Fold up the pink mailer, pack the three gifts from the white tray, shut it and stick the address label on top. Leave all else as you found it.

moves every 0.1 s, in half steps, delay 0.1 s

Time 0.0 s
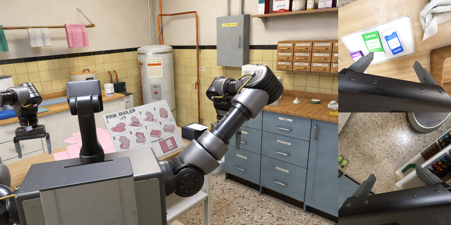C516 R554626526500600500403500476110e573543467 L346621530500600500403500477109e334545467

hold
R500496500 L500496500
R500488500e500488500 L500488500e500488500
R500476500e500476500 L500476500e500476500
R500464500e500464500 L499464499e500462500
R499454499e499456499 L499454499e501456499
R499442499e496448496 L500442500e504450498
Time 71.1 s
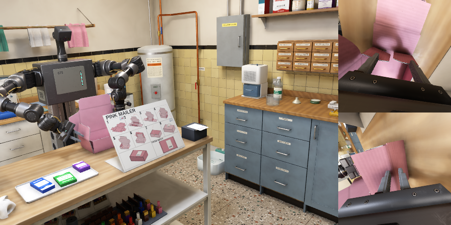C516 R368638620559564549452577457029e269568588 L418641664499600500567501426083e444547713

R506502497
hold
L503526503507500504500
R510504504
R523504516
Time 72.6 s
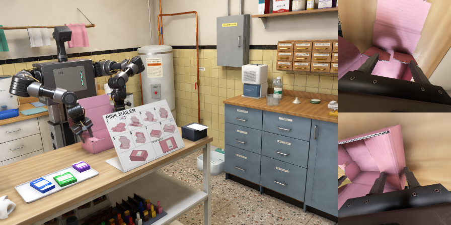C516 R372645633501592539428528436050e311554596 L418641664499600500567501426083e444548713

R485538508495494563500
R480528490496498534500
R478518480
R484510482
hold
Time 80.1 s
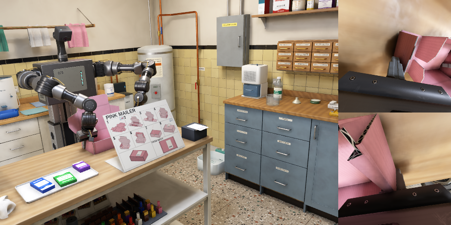C516 R367656631470590533426500433009e336559612 L435652680477594475430466437000e462558752

L504542498527500470500e474494409
L503534497526500472500
L501524496523500475500
L495512493517500481500
L491510489512500487500
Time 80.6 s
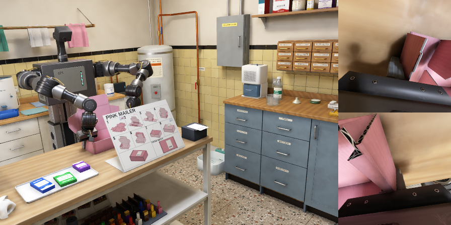C516 R367656631470590533426500433009e336559612 L436659680498600494426495433000e456557733

L491508489
hold
L495504493
L495498493
L494490492496500504500
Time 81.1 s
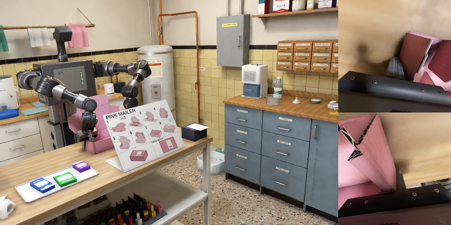C516 R367656631470590533426500433009e336559612 L435659679503600498426501433000e453556727

L494482492493500507500
L492474488485500516500
L489468485478500524500
L482462481469500534500
L476458476462500544500
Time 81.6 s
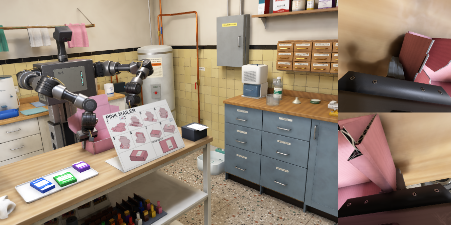C516 R367656631470590533426500433009e336559612 L434653678489598485427482434000e458555739

L467458468456502552500
L464460462452502553500
L466464463456500549500e511544580
L472464469462500541500e506540556
L475462471470500533500
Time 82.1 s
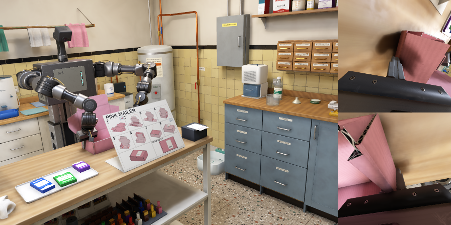C516 R367656631470589533426500433009e335559611 L426643671453575454444434449000e463564760

L475464474477500525500
L485476484487500515500
hold
hold
hold
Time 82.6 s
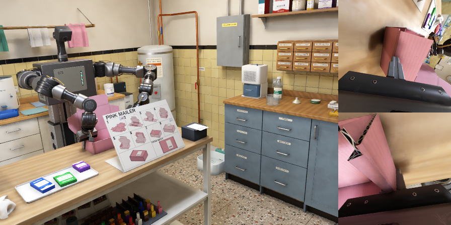C516 R367656631470589533426500433009e336559612 L423638668445564447452424457000e463567764

hold
hold
L501504496
L503504494
hold
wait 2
